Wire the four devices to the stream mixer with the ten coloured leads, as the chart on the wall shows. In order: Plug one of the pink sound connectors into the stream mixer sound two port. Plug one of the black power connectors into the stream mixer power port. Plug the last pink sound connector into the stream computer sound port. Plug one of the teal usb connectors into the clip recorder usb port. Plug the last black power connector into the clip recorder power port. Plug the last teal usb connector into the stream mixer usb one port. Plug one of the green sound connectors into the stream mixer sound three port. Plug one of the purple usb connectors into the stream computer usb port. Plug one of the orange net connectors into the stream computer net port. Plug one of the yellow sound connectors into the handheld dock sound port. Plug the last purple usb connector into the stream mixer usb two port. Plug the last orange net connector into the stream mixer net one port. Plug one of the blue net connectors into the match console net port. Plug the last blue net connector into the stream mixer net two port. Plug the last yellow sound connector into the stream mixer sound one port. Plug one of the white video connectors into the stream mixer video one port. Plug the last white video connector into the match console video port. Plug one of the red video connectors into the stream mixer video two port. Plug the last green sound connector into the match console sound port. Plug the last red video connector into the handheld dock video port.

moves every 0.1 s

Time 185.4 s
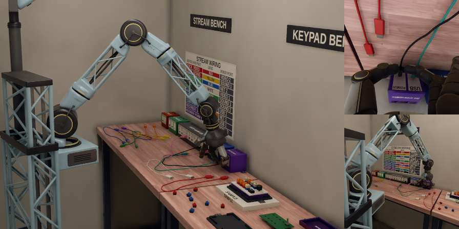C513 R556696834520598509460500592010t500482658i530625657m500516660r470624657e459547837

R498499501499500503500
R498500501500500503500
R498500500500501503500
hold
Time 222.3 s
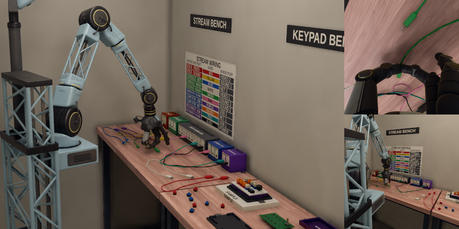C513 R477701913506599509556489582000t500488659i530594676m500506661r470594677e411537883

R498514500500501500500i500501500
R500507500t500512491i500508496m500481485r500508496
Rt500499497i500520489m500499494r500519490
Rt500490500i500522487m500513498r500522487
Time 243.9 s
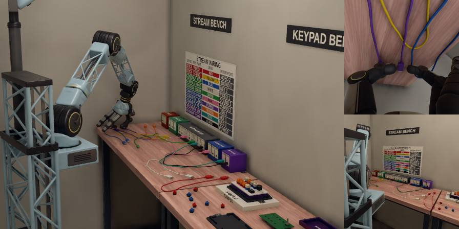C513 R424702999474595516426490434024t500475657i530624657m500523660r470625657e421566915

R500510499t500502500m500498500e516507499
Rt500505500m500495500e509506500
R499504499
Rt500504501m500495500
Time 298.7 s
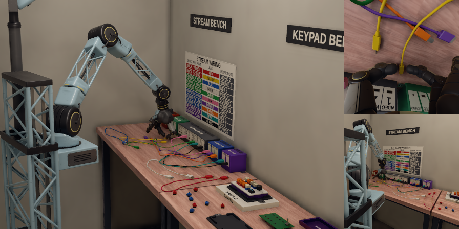C513 R494704972510598518435493575020t500477658i530625657m500521660r470625657e416558910

hold
hold
Rt500501500m500499500
Rt500504500m500495500
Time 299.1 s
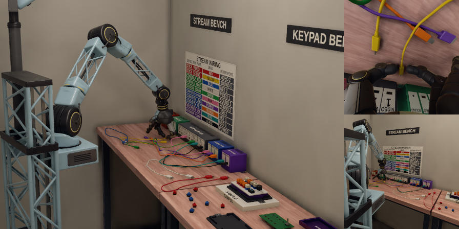C513 R494704972510598519435493575019t500478658i530625657m500520660r470625657e416559910

R500500500
Rt500504500m500495500
Rt500503500m500495500
Rt500503500m500495500
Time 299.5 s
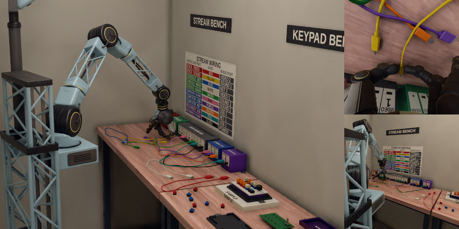C513 R494704972510598519435493575009t500482658i530625657m500514660r470625657e416559910

Rt500503500m500495500
Rt500504500m500495500
Rt500502499i500499501m500496498
Rt500502498i500497503m500496497r500497503
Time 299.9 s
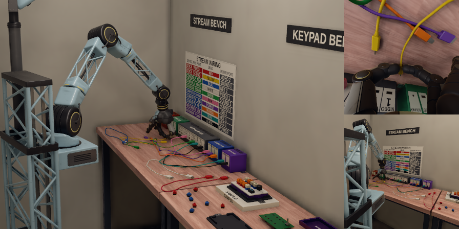C513 R494704972510598519435493575005t500484658i530624657m500512660r470625657e416558910

R500500500t500503498i500495504m500494497r500495504
R500493500i500495504
R500484500t500504498i500496503m500493497
R500475500t500505498i500496503r500496503
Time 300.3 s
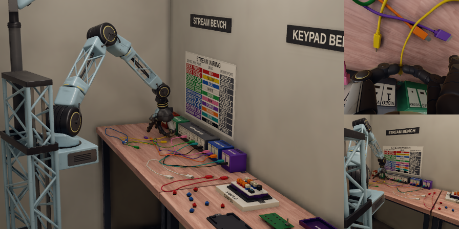C513 R494700972510598519435492575005t500483658i530619662m500511660r470619661e415557909

R499469500t500505497i500496504m500492496r500495504
R496461503500501500500e483484489
R490458508500503500500t500506497i500496503m500490495r500496503e477485492
R478466519500506500500t500507496i500500499m500489494r500497502e471491499
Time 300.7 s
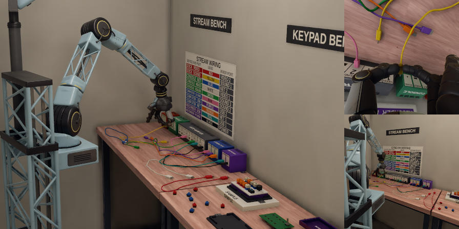C513 R492684975511598519437492577004t500484658i530614666m500511660r470614665e409551905

R469479528500509500500e468498507
R466490530500509500500t500508496i500498501m500488493r500497502e469503512
R470495526500508500500i500495503m500487492e474505512
R479498519500506500500t500509495m500486492r500497502
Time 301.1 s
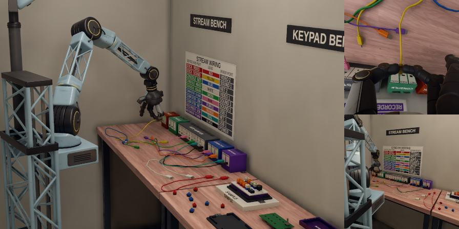C513 R479680986513598517447492584004t500484658i530612667m500511660r470611667e397551908

R486499513i500496503
R493499506500501500500t500510494m500485491r500497502
Ri500497502m500484491
R500500500
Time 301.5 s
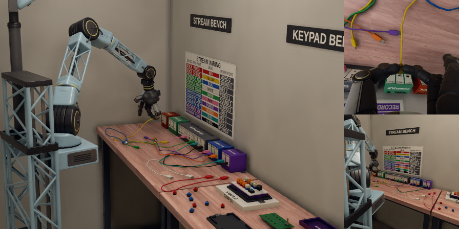C513 R477679988514598517448492585004t500484658i530608669m500511660r470609669e394552910

Rt500511493i500497502m500483489r500498501
R500500501t500512493m500482489r500497502
R500500506498501500500
R500501513496501499500t500513492i500498501m500481487r500497502
R498504527495503498500
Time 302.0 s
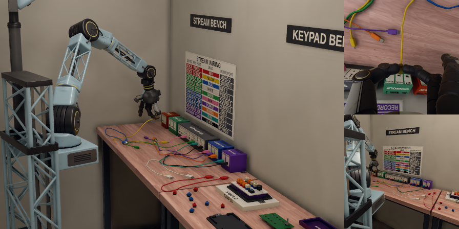C513 R477680991514598514449495586004t500484659i530606671m500511661r470606671e393554912

R496506538496504498500i500497502m500480487r500497501
R493510547497505498500t500514491m500479486e491537534
R492514551499506499500i500497502r500498501e493541534
R491516553500507500500t500515491i500497501m500478485r500498501
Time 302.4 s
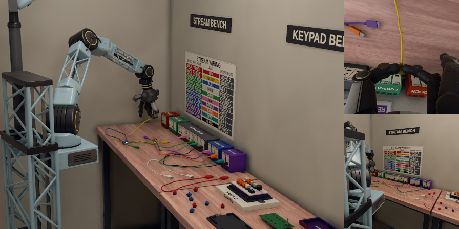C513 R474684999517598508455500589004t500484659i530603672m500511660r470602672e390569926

R494516551501507500500
R503518542501505500500t500516490i500498501m500476484r500498501
R511519532501503500500t500516489i500498501m500476483r500498501
R516516519m500475483r500497502
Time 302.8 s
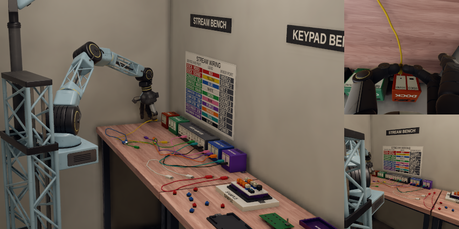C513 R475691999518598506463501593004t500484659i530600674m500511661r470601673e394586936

R514511508t500517489i500497501m500474482
R508504502
Rt500518488i500497501m500473481r500497501
hold
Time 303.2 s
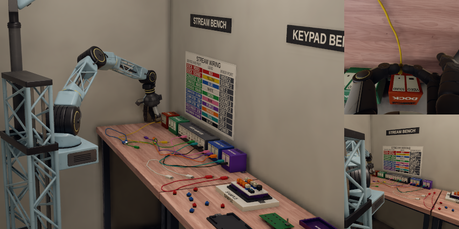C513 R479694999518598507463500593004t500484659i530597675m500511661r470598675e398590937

hold
Ri500499501m500473480r500499501
R500500500
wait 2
R504501500
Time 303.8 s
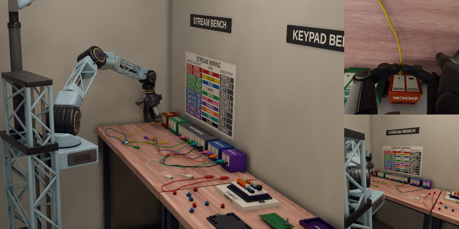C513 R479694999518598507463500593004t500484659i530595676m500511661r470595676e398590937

R508502501499500499500
R509502501
R507501502
R505500501
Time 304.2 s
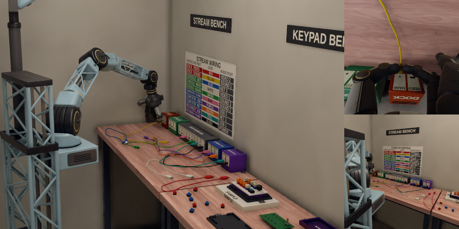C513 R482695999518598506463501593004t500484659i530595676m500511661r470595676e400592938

R504501501
R503501501
R503501501
R504501500500499500500
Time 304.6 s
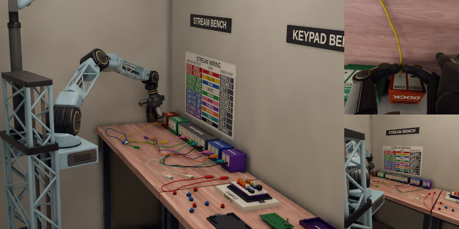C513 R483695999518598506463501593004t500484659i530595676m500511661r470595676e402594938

R504500501
R505500501e501506503
R505500501e501505502
R504500501
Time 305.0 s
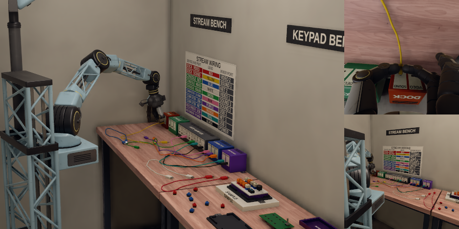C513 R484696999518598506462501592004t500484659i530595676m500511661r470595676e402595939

hold
hold
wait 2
R501499500t500510494m500485491
R500499500t500499500m500499500
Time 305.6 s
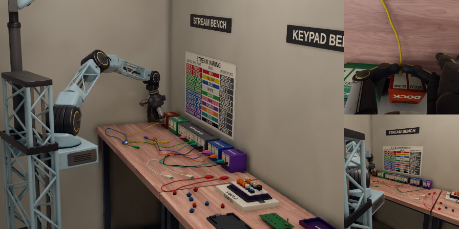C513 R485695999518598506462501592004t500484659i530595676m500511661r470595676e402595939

Rm500501500
Rt500499500
Rt500498500m500502500
Ri500507497m500503500r500507497
R497501499i500515492m500504500r500516491
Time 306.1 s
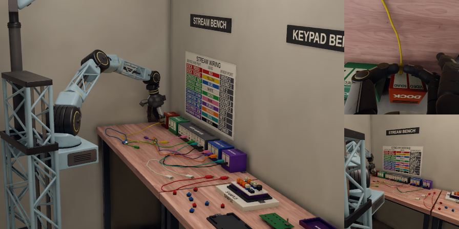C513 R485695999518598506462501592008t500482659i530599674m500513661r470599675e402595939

R495502499501499502500t500499499i500517490r500520487
R493502499502499502500t500500499i500516489r500519487
R495501498502500502500i500514490r500513490
Ri500511492r500508494
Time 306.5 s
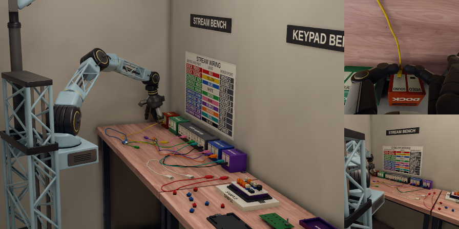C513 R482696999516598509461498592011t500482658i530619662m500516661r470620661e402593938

Ri500507494r500504496
Ri500503497m500500499r500503497
Rt500504500i500501499m500496499r500501499
Rt500505500m500494500
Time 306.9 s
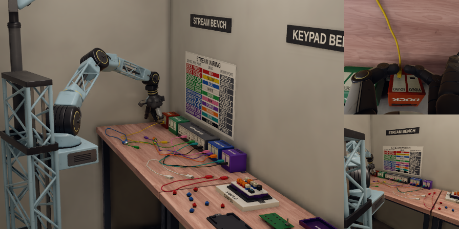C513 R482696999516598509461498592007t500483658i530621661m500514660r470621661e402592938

Rt500505500m500495500
Rt500504500m500495500
Rt500504500m500495500
Rt500504500
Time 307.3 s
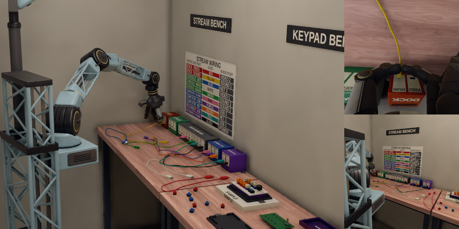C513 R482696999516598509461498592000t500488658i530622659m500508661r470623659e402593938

R501500500t500500499m500498499
R503500501t500502498i500500499m500496497r500499500
R505500501t500504498i500498502m500493496r500497502
R506500501t500505497i500494505m500491495r500494505
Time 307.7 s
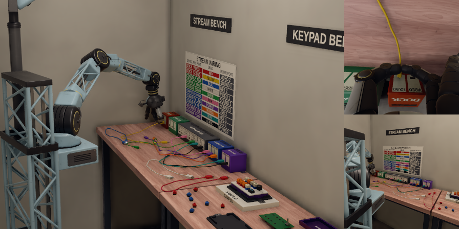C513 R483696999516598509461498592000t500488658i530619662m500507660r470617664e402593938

R508499502i500493505m500492496r500494504
R510499502t500503498i500491507m500495497r500493505
R511499502t500502499i500497502m500497498r500498501
R512500501t500503499m500494497r500503498
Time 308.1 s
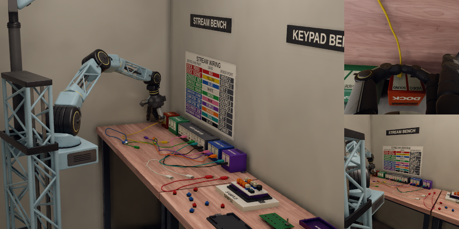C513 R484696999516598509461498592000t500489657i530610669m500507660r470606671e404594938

R511500501t500503498i500501499m500493496r500504498
Ri500496502m500494496r500502498
Ri500494504
Rt500502499i500493504r500496503
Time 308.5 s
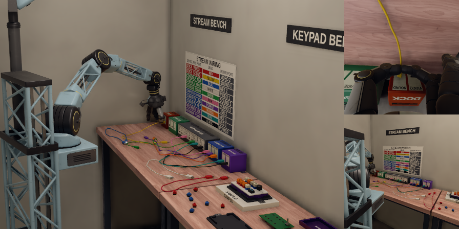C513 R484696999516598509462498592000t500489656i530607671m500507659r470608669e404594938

R511500501i500494504m500495497r500493504
Ri500496502r500494504
Rt500501500i500497501m500496498r500499500
Rr500499500
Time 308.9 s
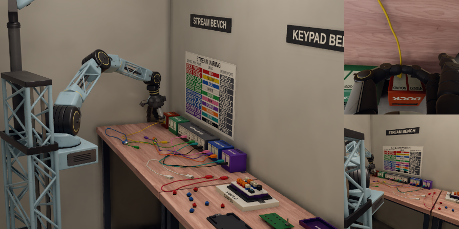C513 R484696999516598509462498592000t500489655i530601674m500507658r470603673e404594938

R511499501i500497501m500496498
R510499501t500499500i500501500m500498498r500501499
R507500501t500495501i500511494m500504500r500511493
R505500500t500491502i500520487m500511502r500516489
R503499499t500490503i500520486m500512503r500516489
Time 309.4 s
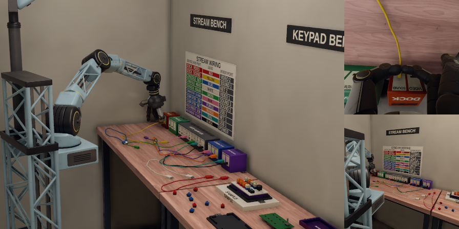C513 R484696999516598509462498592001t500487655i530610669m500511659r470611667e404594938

R501499497i500513490m500509502r500514489
R500499497t500493504i500508493m500503501
R498498498t500497503r500504496
R495494500t500500501m500499500
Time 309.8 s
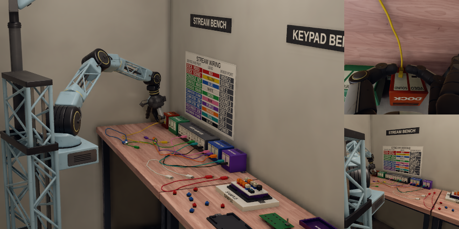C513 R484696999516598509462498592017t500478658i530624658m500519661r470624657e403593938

R495489499499500501500t500497500m500504500
R497484496498500503500t500496499m500505499
R499484491497499506500
R500487485495497509500m500502500
